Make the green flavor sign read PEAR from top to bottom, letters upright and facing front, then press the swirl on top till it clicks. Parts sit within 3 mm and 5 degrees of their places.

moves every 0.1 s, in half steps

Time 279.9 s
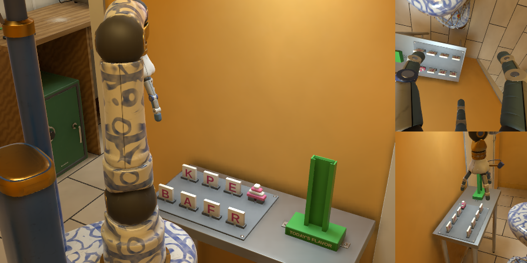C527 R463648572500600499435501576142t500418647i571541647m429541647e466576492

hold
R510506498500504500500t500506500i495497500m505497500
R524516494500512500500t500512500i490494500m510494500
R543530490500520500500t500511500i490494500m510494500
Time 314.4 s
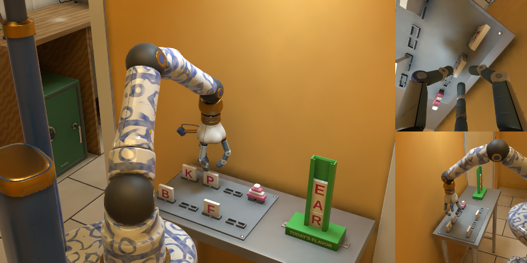C527 R511715606499600500552501586035t500474646i523513646m478513646e471608550

R503556500t500502500i498499500m501499500
R503546500t500504500i496498500m503498500
R500530500t500499500i500501500m499500500
R500516500t500511495i485492493m515491493
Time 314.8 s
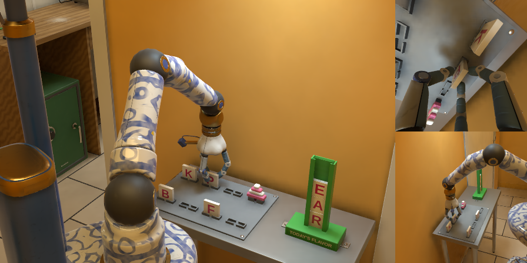C527 R511724606499600499551501586031t500476646i520512646m480512646e473613553

Rt500501500i499499500m501499500
Rt500509497i488493495m511494495
Rt500519490i477487484m523487484
Rt500500502i501501503m499501503
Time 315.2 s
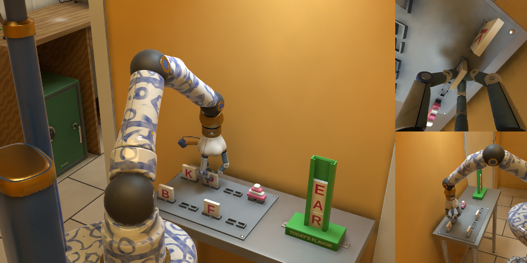C527 R511724606499600500552501586005t500485643i506506640m494506640e473613554

Rt500504498i497497499m503497499
Rt500521487i480486482m520486483
Rt500535472i465478458m535478459
Rt500535471i466478457m534478457
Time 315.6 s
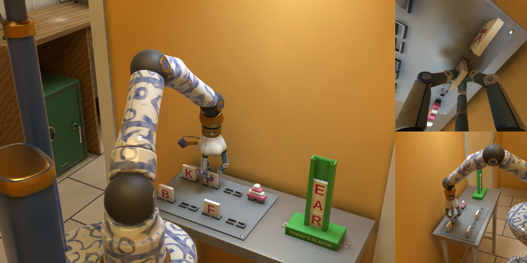C527 R511724606499600500552501586003t500486642i505506640m495506641e473613554

Rt500536471i465477456m535477456
Ri466476457
hold
Ri466476457
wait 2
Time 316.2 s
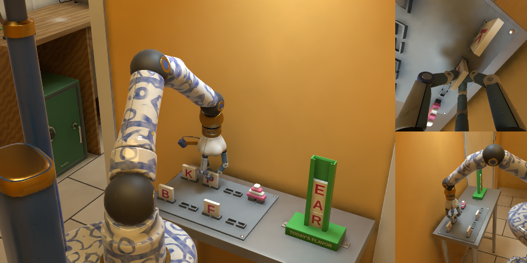C527 R511724606500600500551500586003t500487642i504507640m495506641e473613554

R500482497
R500460497
R501430498
R505412497
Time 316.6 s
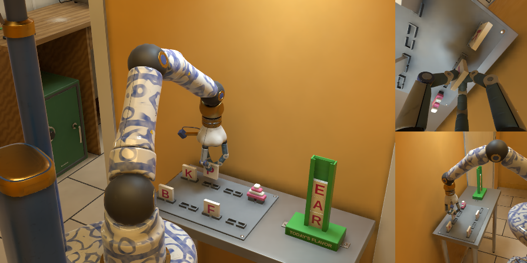C527 R512713606500600500551500586003t500487642i504507640m495506641e472609551

R513402488e490458465
R524402478500500500500
R537410469
R553420456
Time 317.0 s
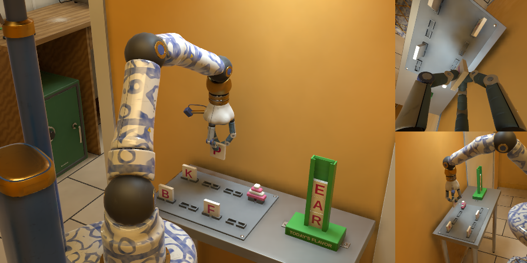C527 R518693601500600501551500586003t500487642i504507640m495506641e472600542

R563434448
R567440444
R569444441
R571446439500498500500
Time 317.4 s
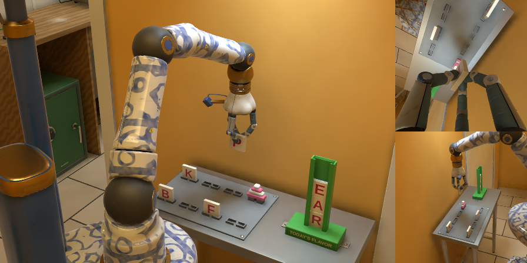C527 R532680589499600501551500586003t500487642i504507640m495506641e477593534

R571448439
R569448441e521488479
R569446441
R569448441
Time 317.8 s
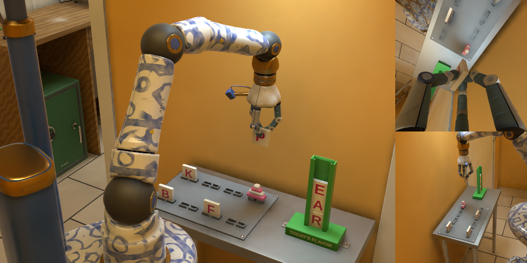C527 R547669576499600501551500586003t500487642i504507640m495506641e483590528

R572450441
R573452439
R575462438
R576472433501498498500
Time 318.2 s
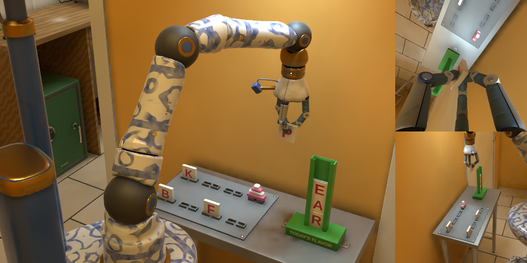C527 R563660563499600501551499586003t500487642i504507640m495506641e491590525

R579484433
R579492433
R569502441
R557508452e540522500
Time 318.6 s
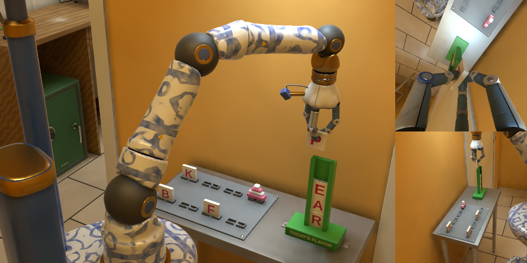C527 R579659549499600502550499587003t500487642i504507640m495506641e501594522

R535512469
R516516487
R504512495
R500506500
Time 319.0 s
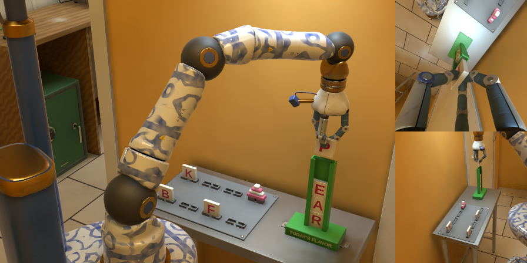C527 R582662546499600502550499587003t500487642i504507640m495506641e505596522

hold
hold
hold
R502508501501500496500
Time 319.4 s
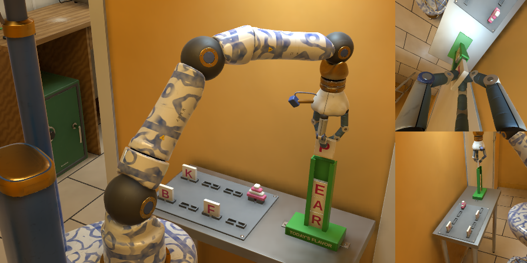C527 R582662546500600502550498587003t500487642i504507640m495506641e505596522

R500516503502502491500
R499522502
R498524499
R500526500
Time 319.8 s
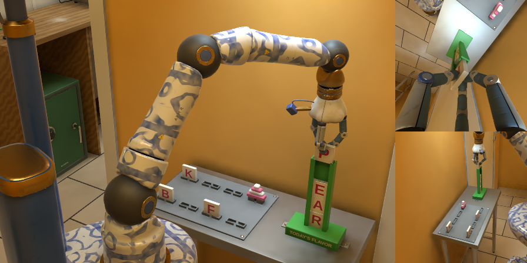C527 R583667547503600503551496586003t500487642i504507640m495506641e503595522

R500526500
R500516500
hold
hold
Rt500528481i471480470m529480470
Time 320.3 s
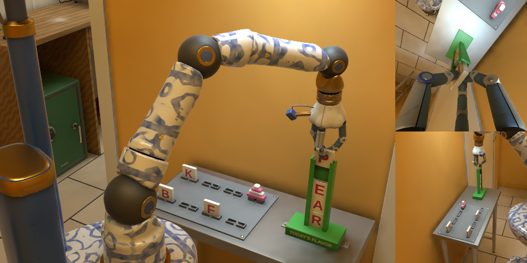C527 R583670547503600503551496586003t500487642i504507640m495506641e503595523

Rt500510495i488492492m512492492
Rt500499500i500500501m500500501
Rt500499500i501501500m499501500
Rt500499499i501501499m499501499
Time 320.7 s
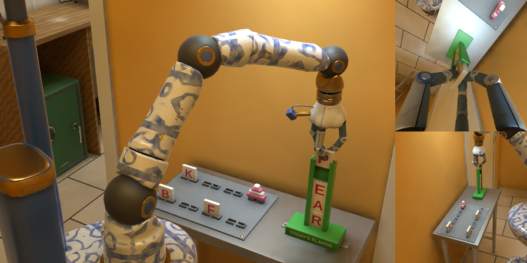C527 R583670547503600503551496586008t500484643i506508642m493508642e503595523

Rt500499499i501501499m499501499
Rt500497499i502501499m498501499
Rm498501500
hold
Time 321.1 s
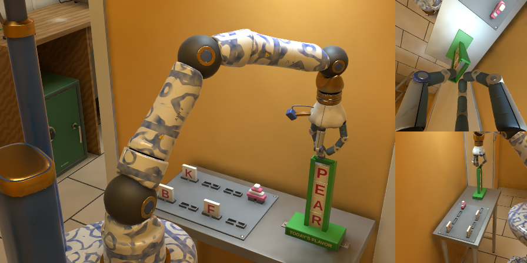C527 R583670547503600503551496586013t500481642i508509641m491509641e503595523

Rt500497502i508503503m492503503
Rt500496504i511503505m490503504
Rt500495504i511503505m490503504
Rt500496502i508502503m493502503
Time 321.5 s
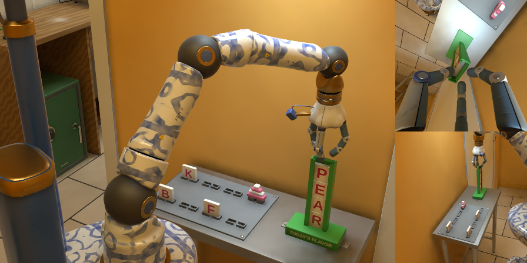C527 R583670547503600503551496586029t500476646i518512645m481512645e503595523

hold
Ri503501501m497501501
R500498500t500497500i504502500m496502500
R497482503t500491500i508504500m492504500
R492468509i507504500m493504500
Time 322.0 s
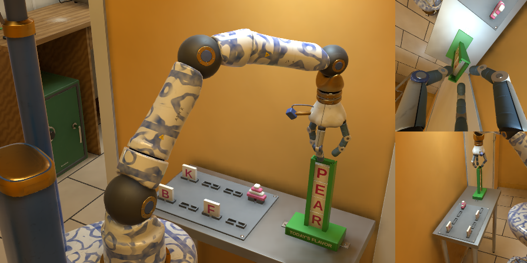C527 R582668547503600503551496586040t500472646i524514646m476514646e503595523

R471470531
R447482555499500502500
R436500569
R432516573499500502500
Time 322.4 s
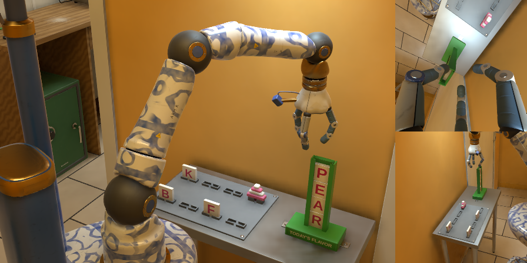C527 R573665557503600502551497586051t500466646i529517646m471517647e497593524

R433532572e464502527
R437546567500502503500e468508531
R444558560499502504500
R447568555
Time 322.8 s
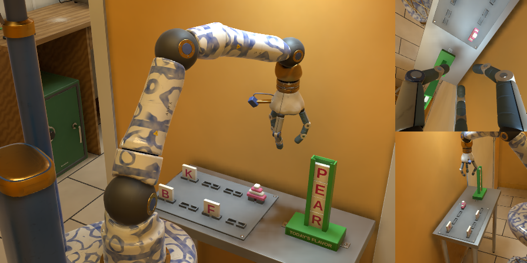C527 R559674571501600501551498586051t500466646i529517646m471517647e490594530

R450576552499500502500
R454576550499500502500
R458580546
R465582538
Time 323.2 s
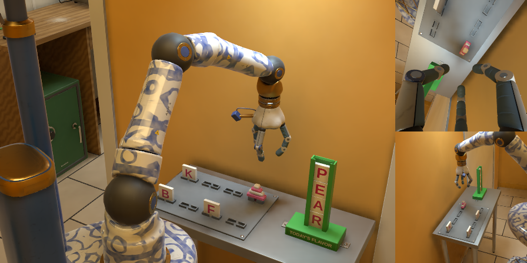C527 R549691582500600499551500586051t500466646i529517646m471517647e488599538

R474580528502500501500
R485568514
R493548505
R500528500e500512513
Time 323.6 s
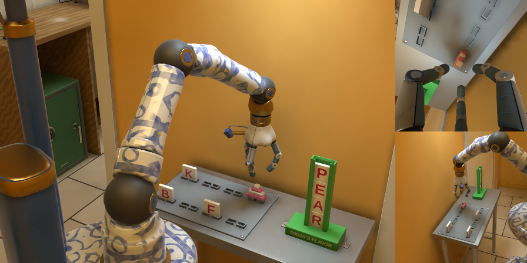C527 R545706586500600500551500586051t500466646i529517646m471517647e488604543

R501514498
R500506500
hold
hold
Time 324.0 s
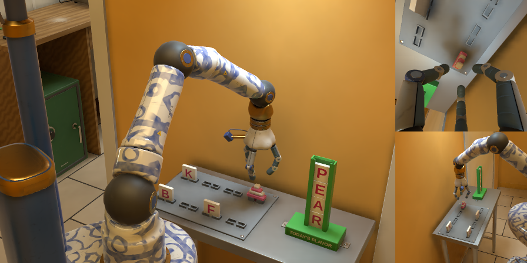C527 R545708586500600500551500586051t500466646i529517646m471517647e488605544

R500512500
R501528498
R503544500
R503552500t500502500i499499500m501499500
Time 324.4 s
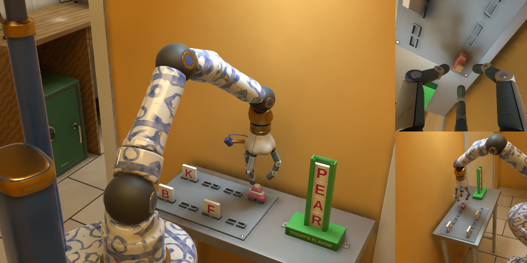C527 R546713586500600500551500586051t500466646i529517646m471517647e489608546

R500552500t500507498i491494497m510494497
R500546500t500501500i499499500m502499500
R500534500t500503501i497498501m503498501
R500522500t500504499i494497498m506496498
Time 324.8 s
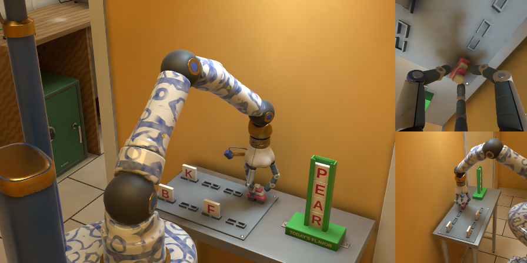C527 R546723586500600500551500586043t500469646i526514646m475514646e492612548

R500510500t500523491i472484485m528484484
Rt500501500i499500500m502499500
Rt500495503i508505504m491505504
Rt500493503i511504506m489504506
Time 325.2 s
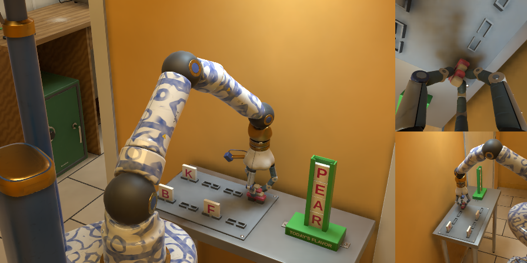C527 R546724586500600500551500586027t500475645i517511644m483510644e492613549

Rt500511496i488492494m512492494
R500500500t500527487i467480478m533481478
Rt500501501i502501502m498501502
Rt500509497i496495498m504494498
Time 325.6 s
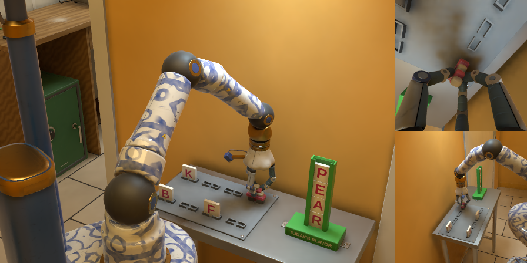C527 R546725586500600500551500586012t500478645i507507640m494507640e492613549

Rt500520490i486489489m513488489
Ri481487484m519487484
Rt500519490i486488489m515488488
Rt500526486i481484484m520484483
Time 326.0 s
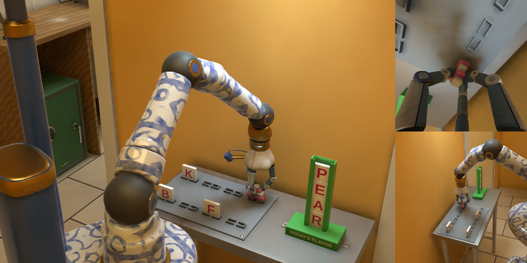C527 R546725586500600500551500586011t500479645i505508640m494508640e492613549

Rt500537474i469478466m532477465
Rt500540469i467476459m534476458
Rt500540469i467475458m534475456
Ri467475458m534475456
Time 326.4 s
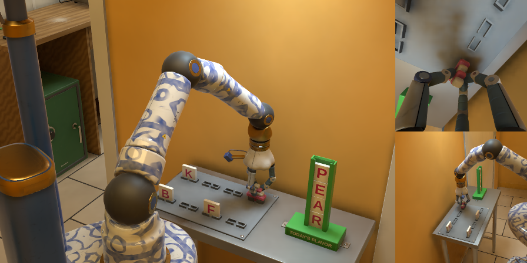C527 R546724586500600500551500586010t500481644i504509640m495509641e492613549

hold
hold
R500480500
R500456500
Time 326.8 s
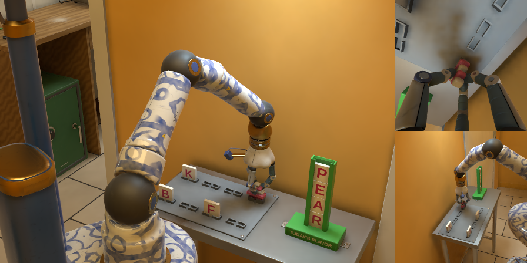C527 R546722586500600500551500586010t500481644i504509640m495509641e492612548

R501426498
R504404495
R508394491e481460470
R514394483e485464471
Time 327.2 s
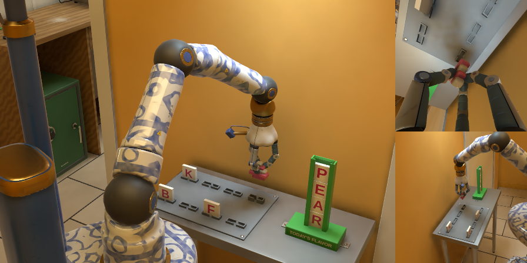C527 R547701585500600500551500586010t500481644i504509640m495509641e488604542

R522396474499500502500
R531398466
R537404460497500500500
R541408456
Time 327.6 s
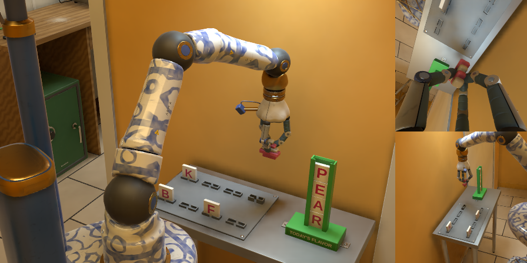C527 R554680577500600500551501586009t500481644i504509640m495509641e488597535

R545412454
R547414451499500502500
R554424443
R560440436
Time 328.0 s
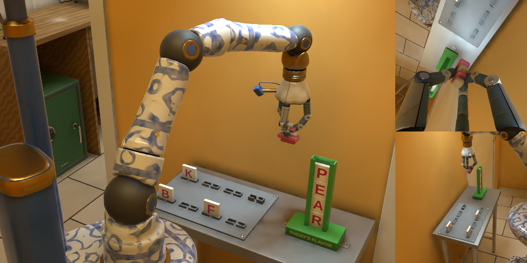C527 R565662566499600499551501586009t500481644i504509640m495509641e493594528

R568462427499498502500
R572480425e544514488
R568496430
R556504440
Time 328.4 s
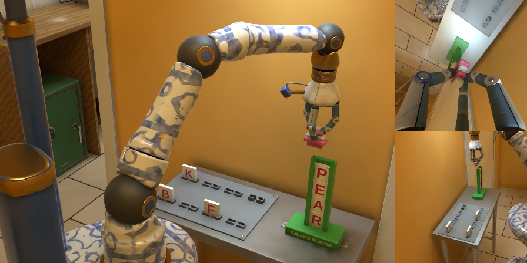C527 R579659551498600499551502586009t500481644i504509640m495509641e503596525

R535514462
R514518483498500499500
R504514495
hold
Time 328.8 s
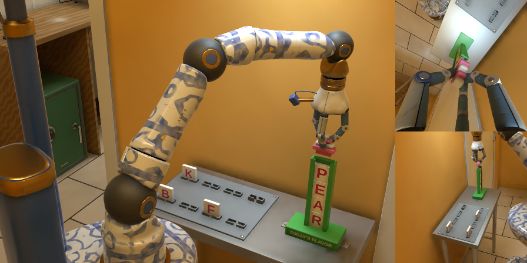C527 R583662547498600498551502586009t500481644i504509640m495509641e506597524

hold
hold
R501510498501500498500
R505520497501500496500
